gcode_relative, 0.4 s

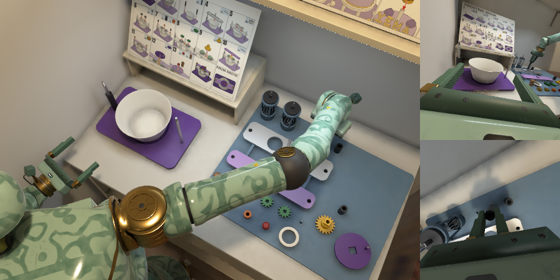R 256 -815 927, 12 -23 -97, -87 -50 1, 21. L 390 -64 979, 48 -88 4, -88 -48 -1, 110. Base. Camera -190 -333 2025, 43 -9 -90, -29 -96 -4

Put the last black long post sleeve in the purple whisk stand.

T1 G91 G1 X1.1 Y3.1 Z22.1 A0.0 B0.0 C0.0 S0.0
